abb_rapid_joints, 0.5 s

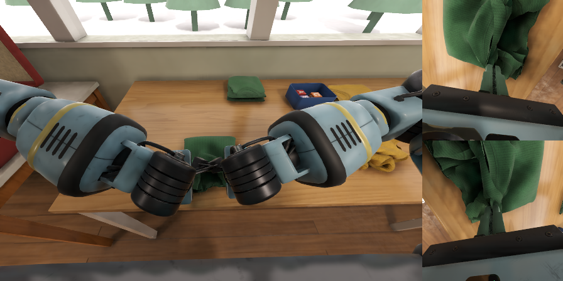R joints 129 23 -102 134 59 -91 21, 422 -63 44, 50 0 -86, 86 3 50, 4. L joints 134 21 -106 135 61 -88 30, 412 63 46, 51 1 -86, -86 -4 -51, 4. Torso joints 324. Base. Head -1 50. Camera 218 -2 420, 65 -2 -76, -2 -100 0
T_ROB_R: MoveAbsJ [128.9,23.0,-102.3,133.8,59.4,-90.5,21.4], vmax, fine, tool0;
T_ROB_R: g_MoveTo 3.6;
T_ROB_L: MoveAbsJ [133.6,21.3,-106.1,135.5,61.0,-87.8,29.7], vmax, fine, tool0;
T_ROB_L: g_MoveTo 3.5;
Set_torso [323.6];
Set_base [0.0,0.0,0.0];
Set_head [-1.3,49.6];

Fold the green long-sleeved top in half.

T_ROB_R: MoveAbsJ [129.1,22.8,-102.7,134.1,59.5,-90.4,22.0], vmax, fine, tool0;
T_ROB_R: g_MoveTo 0.0;
T_ROB_L: MoveAbsJ [134.1,20.9,-106.8,135.8,61.1,-87.4,30.6], vmax, fine, tool0;
T_ROB_L: g_MoveTo 0.0;
Set_torso [324.9];
Set_base [-0.1,-0.1,0.0];
